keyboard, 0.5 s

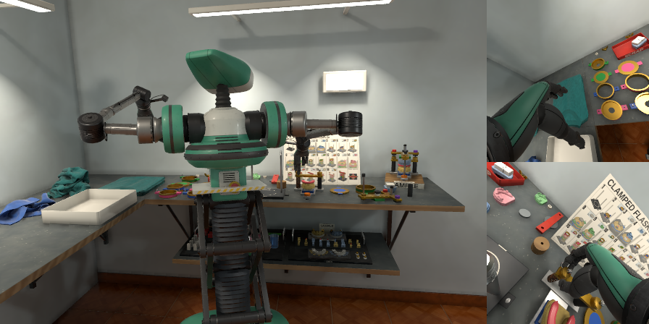R 272 417 1881, 0 100 1, 3 -1 100, 25, tips 15 27 124, 24 65 126, 6 67 125, -10 40 66, -22 39 59. L -464 188 1811, -1 100 -1, 16 0 -99, 96, tips 15 12 123, 21 -106 124, 4 -106 125, -13 -107 122, -28 -104 102. Base. Camera 523, -1 19 98, 100 3 0

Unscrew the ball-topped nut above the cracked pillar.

R> d1 f2 s1 q15 x6 thumb 0 6 -1 middle 0 -1 -1 ring 0 0 -1
